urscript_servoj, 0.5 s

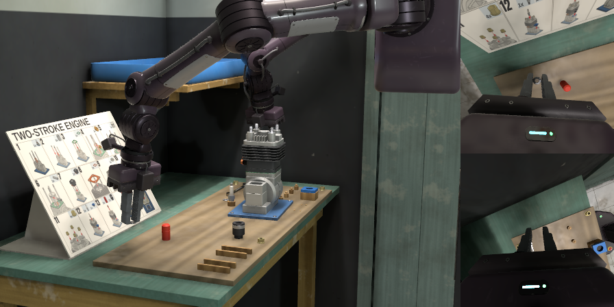R joints 100 40 -134 76 -69 6 -127, 515 -399 135, -9 -28 -95, -95 31 0, 22. L joints 84 35 -118 59 -51 9 -82, 617 301 76, 15 -5 -99, -38 -93 -1, 17. Torso joints 809. Base. Camera -92 1596 475, 34 -92 -17, -94 -35 0
servoj([1.7486, 0.6975, -2.3389, 1.3276, -1.2076, 0.1042, -2.2084]) # right
rq_move(204) # right
servoj([1.4623, 0.6104, -2.0519, 1.0332, -0.8863, 0.1594, -1.4326]) # left
rq_move(215) # left
set_torso([0.809])
set_base([0.000, 0.000, 0.0000])

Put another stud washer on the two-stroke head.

servoj([1.7481, 0.6969, -2.3390, 1.3259, -1.2072, 0.1049, -2.2093]) # right
servoj([1.6274, 0.6108, -2.0104, 1.4044, -1.0179, 0.0916, -1.4733]) # left
rq_move(224) # left
set_base([0.000, 0.000, -0.0001])
